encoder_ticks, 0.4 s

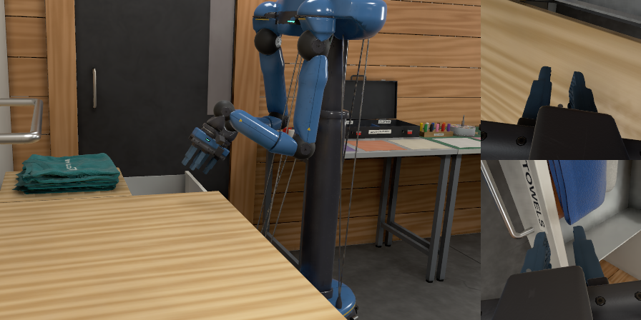R joints -32 -24 123 -20 -69 -55, 381 -108 825, 58 -1 -81, 81 0 58, 29. L joints -8 -3 124 -4 -88 -83, 508 173 918, 54 0 -84, -84 0 -54, 24. Torso joints 677. Base. Camera 967 1991 1384, -33 -92 -23, -94 33 4
1681,1770,3449,1824,1262,1418,29,1960,2012,3453,2002,1051,1099,24,677,0,0,2048

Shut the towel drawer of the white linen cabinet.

1552,1742,3374,1729,1323,1600,32,2033,1989,3534,2040,1001,1034,24,677,0,0,2048
